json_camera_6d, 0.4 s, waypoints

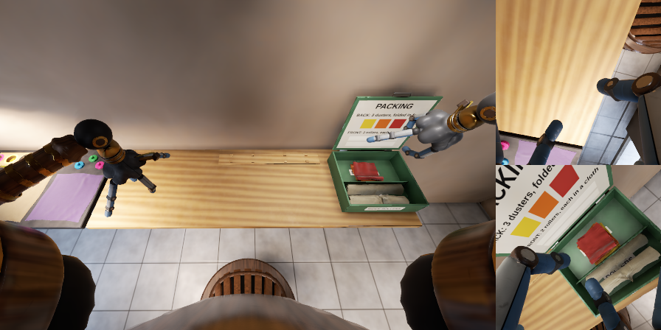R 602 -92 727, 0 15 99, 0 99 -15, 39, tips 0 -30 178, 143 0 160, 0 29 177, -144 0 159. L -414 74 750, 1 56 83, 87 41 -28, 79, tips 0 50 179, 146 0 157, 0 -49 179, -146 0 157. Base. Head 0 56. Camera 872, 0 -56 -83
{"right": {"position": [0.602, -0.092, 0.727], "rotation": [1.000, -0.002, -0.004, 0.001, 0.988, -0.154], "gripper": 0.039, "thumb": [0.000, -0.030, 0.178], "index": [0.143, 0.000, 0.160], "middle": [0.000, 0.029, 0.177], "ring": [-0.144, 0.000, 0.159]}, "left": {"position": [-0.414, 0.074, 0.750], "rotation": [0.501, -0.721, 0.478, 0.865, 0.414, -0.282], "gripper": 0.079, "thumb": [0.000, 0.050, 0.179], "index": [0.146, 0.000, 0.157], "middle": [0.000, -0.049, 0.179], "ring": [-0.146, 0.000, 0.157]}, "base": [0.000, 0.000, 0.000], "head": [-0.001, 0.978]}

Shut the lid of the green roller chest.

{"right": {"position": [0.609, -0.153, 0.706], "rotation": [1.000, -0.001, -0.004, 0.001, 0.999, -0.049], "gripper": 0.033, "thumb": [0.000, -0.027, 0.177], "index": [0.140, 0.000, 0.163], "middle": [0.000, 0.024, 0.176], "ring": [-0.141, 0.000, 0.161]}, "left": {"position": [-0.414, 0.074, 0.750], "rotation": [0.501, -0.721, 0.478, 0.865, 0.414, -0.283], "gripper": 0.080, "thumb": [0.000, 0.050, 0.179], "index": [0.146, 0.000, 0.157], "middle": [0.000, -0.050, 0.179], "ring": [-0.146, 0.000, 0.157]}, "base": [0.000, 0.000, 0.000], "head": [-0.001, 0.978]}
